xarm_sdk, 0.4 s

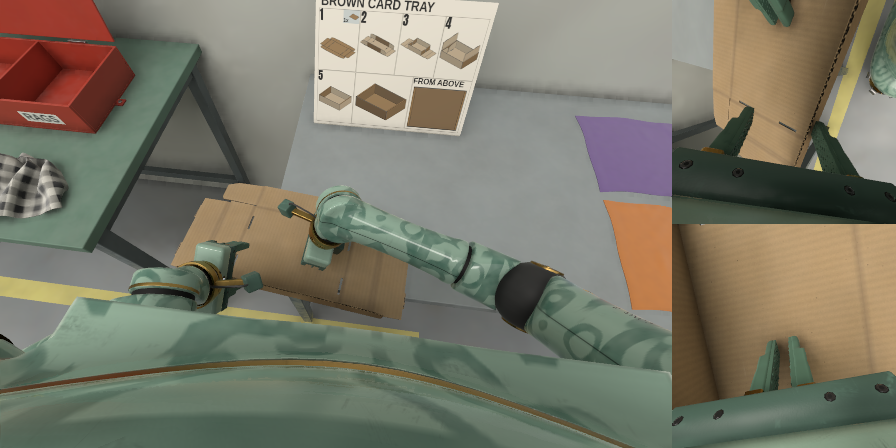R 338 96 797, 1 34 -94, 100 -7 -2, 13. L 273 219 858, 51 -5 -86, -86 8 -51, 70. Base. Head 7 63. Camera 111 7 1400, 45 5 -89, 12 -99 0
right.set_servo_cartesian([337.8, 95.5, 797.3, -178.9, -19.7, 85.4])
right.set_gripper_position(101)
left.set_servo_cartesian([272.6, 218.9, 857.6, -149.2, -0.3, -95.6])
left.set_gripper_position(543)
base.move(0.0, 0.0, 0.0)
head.move(6.9, 63.0)

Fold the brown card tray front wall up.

right.set_servo_cartesian([336.8, 95.4, 786.0, -178.3, -19.3, 85.1])
right.set_gripper_position(99)
left.set_servo_cartesian([268.4, 220.6, 853.8, -149.3, -0.3, -95.6])
left.set_gripper_position(542)
